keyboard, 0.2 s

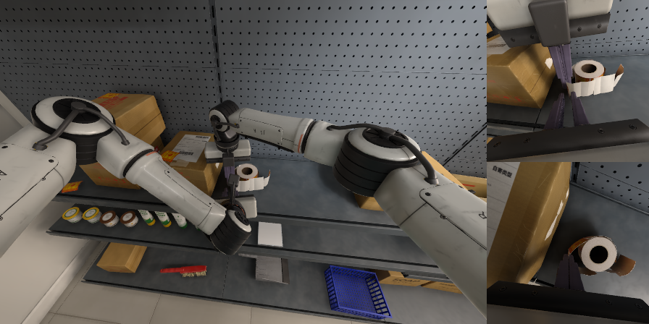R -47 434 394, -1 100 9, 99 0 10, 0. L -45 447 354, -8 57 82, 99 0 10, 17. Base. Head 5 41. Camera 1371, 0 66 75, 100 0 0

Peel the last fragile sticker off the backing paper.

L> r5 w3
